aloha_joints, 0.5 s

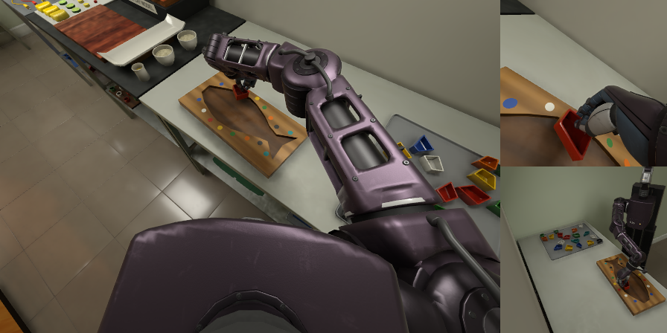R joints 89 -12 -108 46 64 -81 110, 618 84 62, 5 8 -100, 73 -69 -1, 0, tips 13 34 104, 19 45 105, 5 45 105, -9 36 47, -18 35 43. Torso joints 662. Base. Camera 111 6 500, 41 4 -91, 11 -99 0
[1.545, -0.210, -1.887, 0.804, 1.125, -1.411, 1.917, 0.00, 0.013, 0.034, 0.104, 0.019, 0.045, 0.105, 0.005, 0.045, 0.105, -0.009, 0.036, 0.047, -0.018, 0.035, 0.043, 0.662, 0.000, 0.000, 0.000]

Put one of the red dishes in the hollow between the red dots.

[1.548, -0.177, -1.890, 0.905, 1.021, -1.386, 1.780, 0.00, 0.016, 0.049, 0.099, 0.018, 0.037, 0.102, 0.004, 0.039, 0.102, -0.009, 0.036, 0.047, -0.018, 0.035, 0.043, 0.664, 0.000, 0.000, 0.000]
